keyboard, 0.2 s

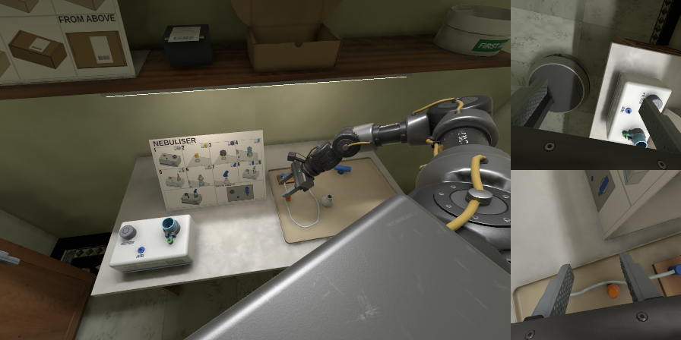R 112 637 444, -58 82 -2, -4 0 100, 56. L -493 427 57, 0 100 0, -10 0 99, 110. Base. Head -31 50. Camera 749, 0 77 64, 100 0 0

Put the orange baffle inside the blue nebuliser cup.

R> d19 f9 w7 e2 j2
